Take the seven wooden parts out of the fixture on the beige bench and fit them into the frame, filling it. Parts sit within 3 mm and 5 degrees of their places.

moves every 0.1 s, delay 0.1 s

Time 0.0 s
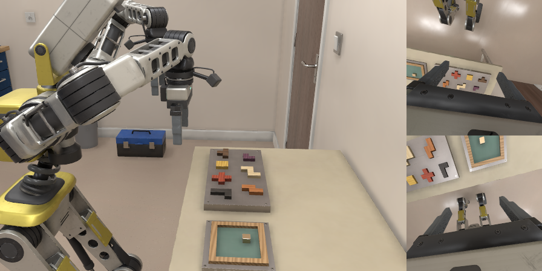C522 R487589473500600500491500400110e452546411 L466581550500600500509500600110e427528611

hold
B502500495
B506500483
B512500467
B517499451
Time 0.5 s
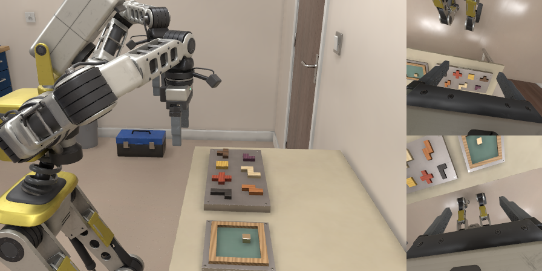C522 R487589470500600500488500401110e451546410 L469581547500600500512500599110e431528610

L501500499 B521499440
R500500498 B523499434
L500500499 B524498432
B523498435
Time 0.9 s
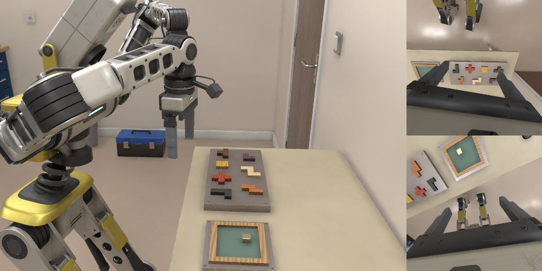C522 R488589451500600500470500405110e442546400 L484581531500600500530500595110e456528601

L500500499 B520499442
B516500454
B511500468
R500500501 B505500485
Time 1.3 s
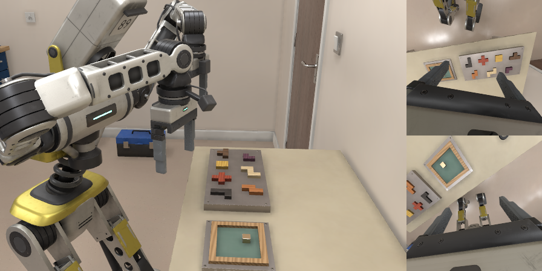C522 R486589435500600500455500411110e431546391 L495581514500600500545500589110e480528586

R500500502 L499500502
L499500502
hold
hold
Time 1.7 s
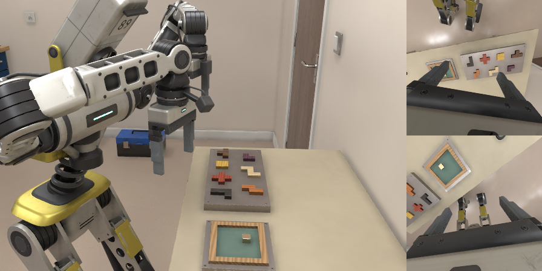C522 R485589434500600500454500411110e429546390 L495581513500600500546500589110e483528584

hold
L501500501
L503500503500498500500
L506500507499496499500
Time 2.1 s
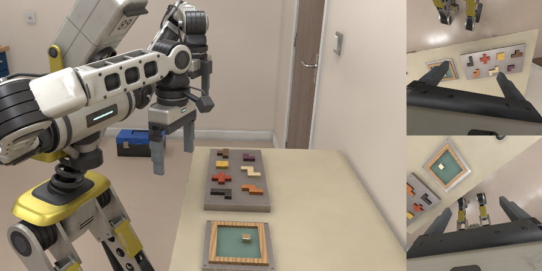C522 R485589434500600500454500411110e429546391 L496581513500600500546500589110e483528584

L509500511499494498500e495505511
L513501516499492498500e493506514
L515502519498490498500e492510517
L517504523498489498500e492514521
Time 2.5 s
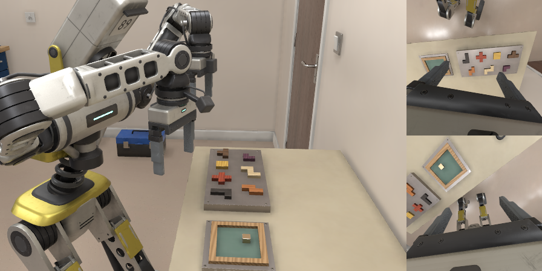C522 R485589434500600500454500411110e429545390 L500581519502600498536501593110e481531589

L517506527498488498500e492516522
L517508528497487499500e492519523
L516511529497486500500e492523523
L516515529497486500500e494527522
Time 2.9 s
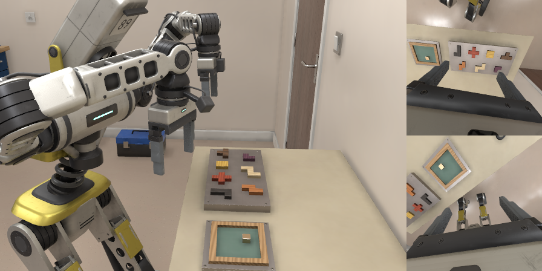C522 R485589434500600500454500411110e429545390 L507584530505600494518505598110e478538598

L514519528497487501500e496531521
L512523525497488502500e498533519
L510526520497489503500e501535516
L507529515498491504500
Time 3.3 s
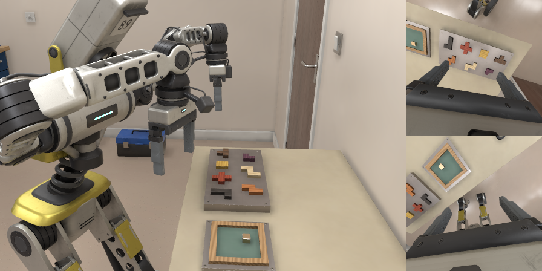C522 R485589434500600500454500411110e429546390 L513593542504599490499510599110e476552608

L505531509498493504500e507537509
L504532503498496504500e510537505
L503532497499498504500e514535500
L502531491501499503500e518534497
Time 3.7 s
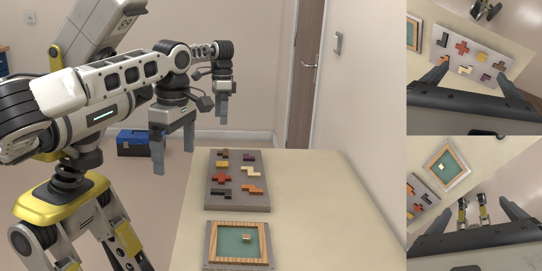C522 R485589434500600500454500411110e429545390 L515607545498599486490514599110e479568612

L500529487501501502500e521531492
L500526484502503502500e521529490
L499523483502504501500e522526487
L499520481503505500500e521518485
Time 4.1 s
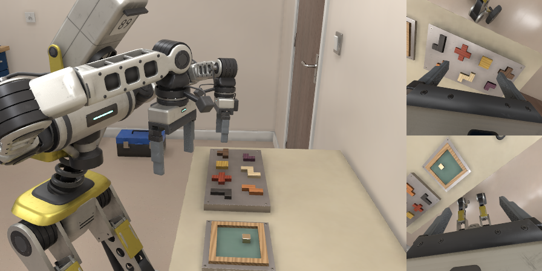C522 R485588434500600500454500411110e429545390 L516619539494599488492511599110e487581609

L499516481504505499500e521514484
L499513482504505498500e519509485
L498512484504505497500e517509484
L498509486503505497500e514505486
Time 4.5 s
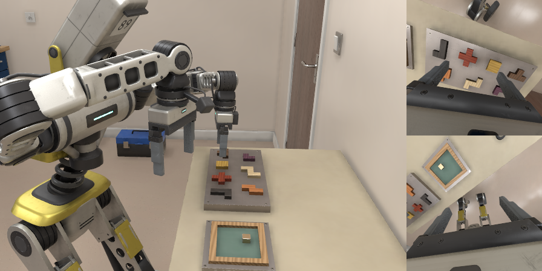C522 R485589434500600500454500411110e429546390 L515626531496600495499505600110e496588602

L499507488503505498500e512502488
L500505490502504498500e510502489
L500504492502503498500e508502491
Le504501495
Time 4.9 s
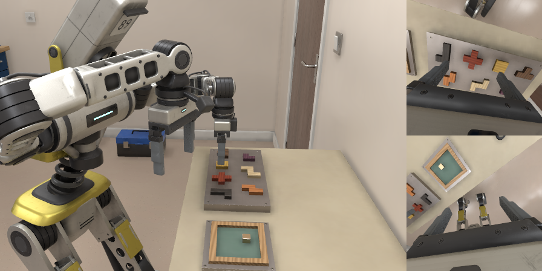C522 R485589434500600500454500411110e429545390 L515629526499600499506501600110e502590596

L499501498
hold
hold
hold
R496500496 L500505500500500499466
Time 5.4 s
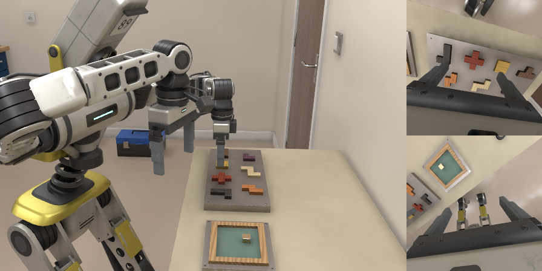C522 R485589434500600500454500411110e429545390 L515629525500600500507500600110e503590595

R492500491 L500512500
R487500484 L500521500
R483500478 L501526500
R479500474 L500526500
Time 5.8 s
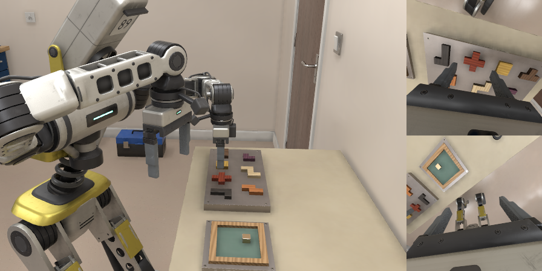C522 R482589430500600500454500411110e426547388 L515634525500600500507500600076e502591595

R477500472 L500523500
R479500474 L500517500
R483500479e478505492 L500512500
R489500486 L500508500
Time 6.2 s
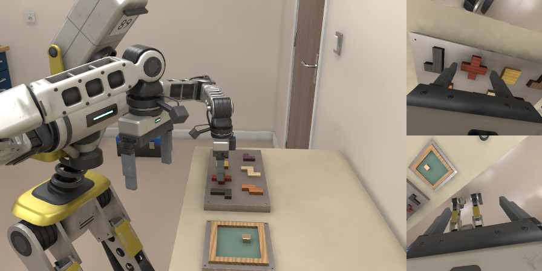C522 R473589419500600500454500411110e414551381 L515644525500600500507500600076e501594596

R493500492 L500506500
R497500496 L500504500
L500503500
hold
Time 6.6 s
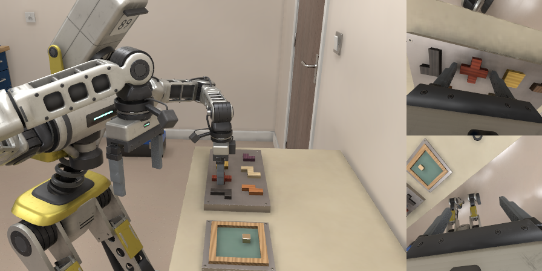C522 R470589415500600500454500411110e409552380 L515647525500600500507500600076e501594596

hold
L500500500501500500477
hold
hold
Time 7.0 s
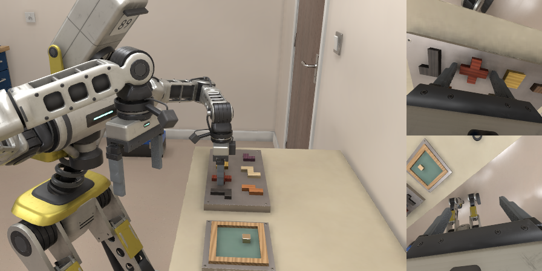C522 R470589415500600500454500411110e409552380 L515647525500600500507500600076e501595596

hold
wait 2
L500494500
L500487498
L501482491
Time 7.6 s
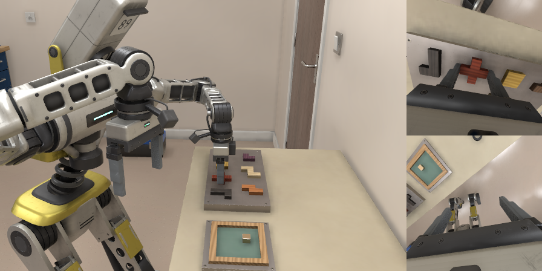C522 R470589415500600500454500411110e409552380 L515646525500600501507499600061e501595596

L502480480
L503484466e524507468
L504490455e528509455
L505496449e526510449
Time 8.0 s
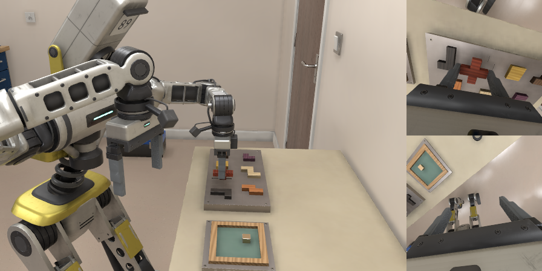C522 R470589415500600500454500411110e409552380 L516639517500600500507500600061e508596587

L505499446e523501447
L505500445e519496448
L505500445499501500500e514494449
L505500446e510491449
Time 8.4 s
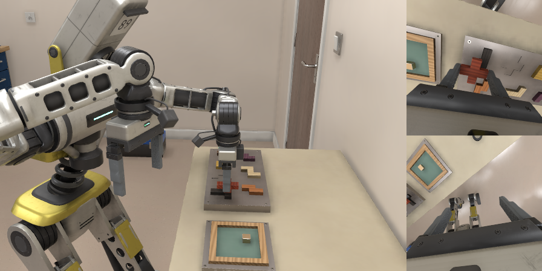C522 R470589415500600500454500411110e409552380 L518638494500600501507499600061e518597564

L505500446e506492449
L505501447
L505503451
L504506460
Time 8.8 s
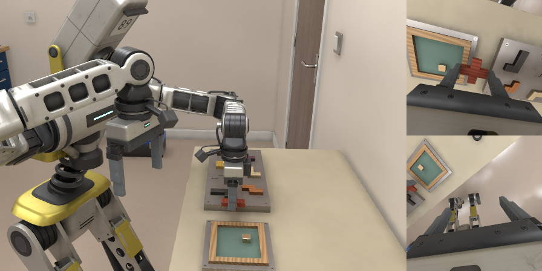C522 R470589415500600500454500411110e409552380 L520638471500600501508499600061e521594542

L504509469
L503509482
L501509492
L500508498
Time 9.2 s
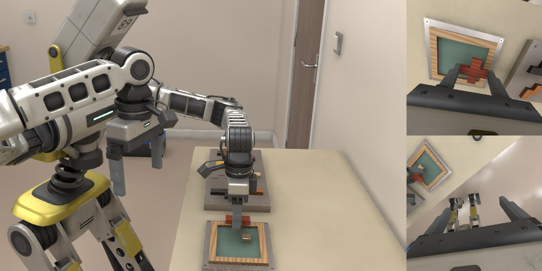C522 R470589415500600500454500411110e409552380 L522641457500600501508499600061e519594528

L500506500
L500504500
L500503500
L500502500
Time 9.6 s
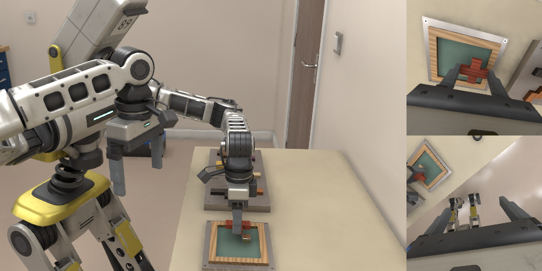C522 R470589415500600500454500411110e409552380 L522644457500600500508500600061e519596528

hold
hold
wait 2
L500502501
L500504502
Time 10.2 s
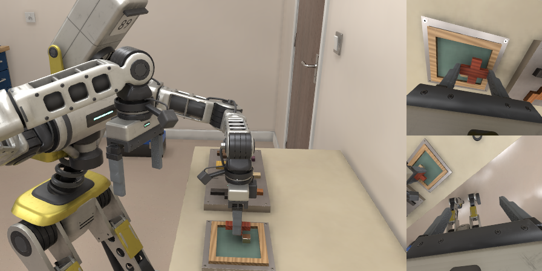C522 R470589415500600500454500411110e409552380 L522644457500600500508500600061e518596528

L500504501
L500504500
L500504500
L500503500
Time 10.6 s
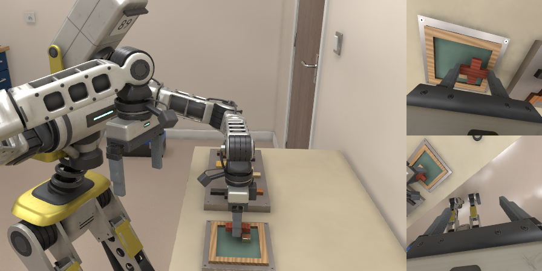C522 R470589415500600500454500411110e409552380 L522646457500600500508500600061e518597529

L501502499
L501502498
L500503499
L500504500
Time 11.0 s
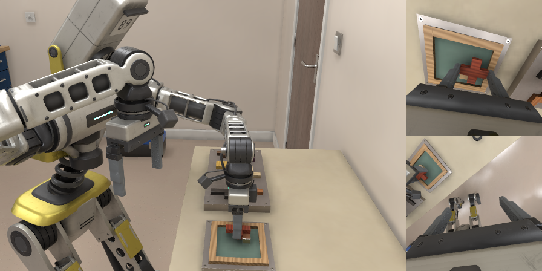C522 R470589415500600500454500411110e409552380 L522647457500600500508500600061e518597528

L500505501
L500505501
L500505501
L500504500
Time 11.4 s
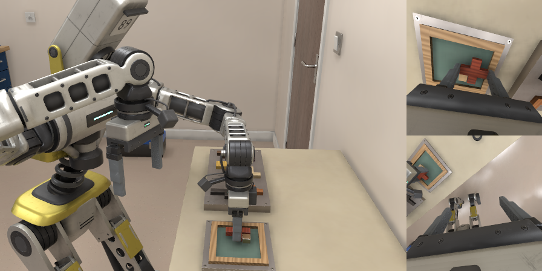C522 R470589415500600500454500411110e409552380 L522649457500600500508500600061e518598529

hold
hold
hold
L500500500500500500510
L500500500500500500506
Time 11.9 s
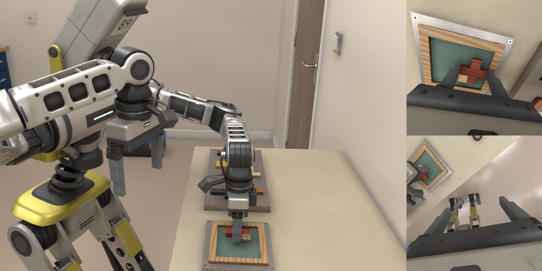C522 R470589415500600500454500411110e409552380 L522650457500600500508500600061e518599529

hold
hold
L500497500
L500492500
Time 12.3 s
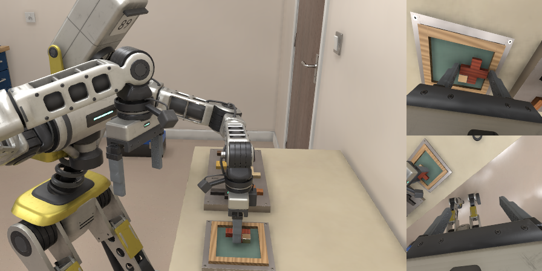C522 R470589415500600500454500411110e409552380 L522650457500600501508499600067e518598529

L501485504500499500488
L502480511
L504480521
L506484533
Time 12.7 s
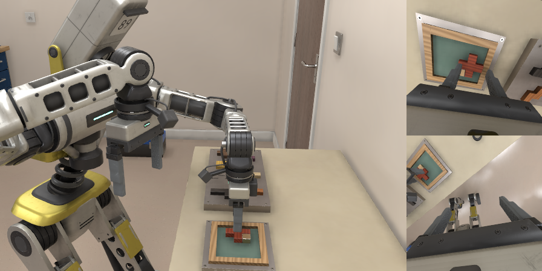C522 R470589415500600500454500411110e409552380 L523643460500600500507500600055e519596531

L507491544500501500500
L508496549
L508499551
L508500551
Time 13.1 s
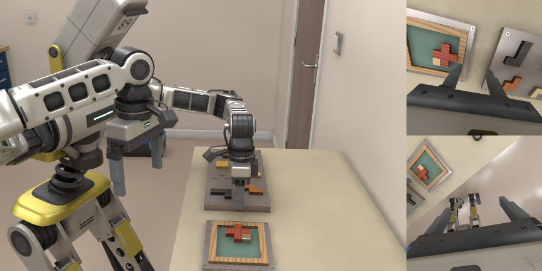C522 R470589415500600500454500411110e409552380 L526639479501600500508500600055e521594548

L508500551
L508500551
L508500551
L508500551
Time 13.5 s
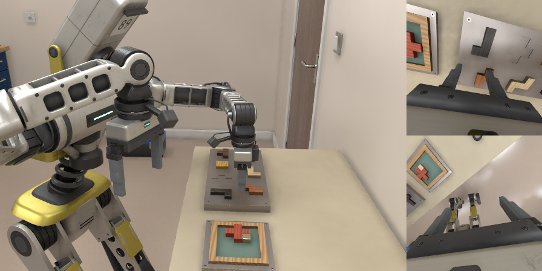C522 R470589415500600500454500411110e409552380 L529639501500600500508500600055e517593569

L508500551
L508500551
L509500551
L509500551
